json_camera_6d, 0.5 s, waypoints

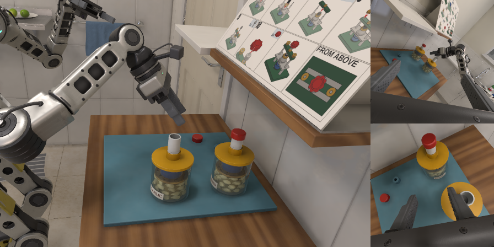R -13 -22 731, 54 75 38, -1 46 -89, 54. L -297 -379 1039, 68 48 -55, -57 -13 -81, 110. Base. Camera 516, 10 -89 -45
{"right": {"position": [-0.013, -0.022, 0.731], "rotation": [0.839, -0.480, -0.258, -0.013, 0.455, -0.890], "gripper": 0.054}, "left": {"position": [-0.297, -0.379, 1.039], "rotation": [0.463, -0.867, -0.186, -0.570, -0.131, -0.811], "gripper": 0.110}, "base": [0.000, 0.000, 0.000]}

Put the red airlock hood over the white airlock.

{"right": {"position": [0.007, -0.010, 0.929], "rotation": [0.814, -0.580, -0.038, 0.288, 0.460, -0.840], "gripper": 0.056}, "left": {"position": [-0.297, -0.379, 1.039], "rotation": [0.463, -0.867, -0.186, -0.571, -0.131, -0.811], "gripper": 0.110}, "base": [0.000, 0.000, 0.000]}
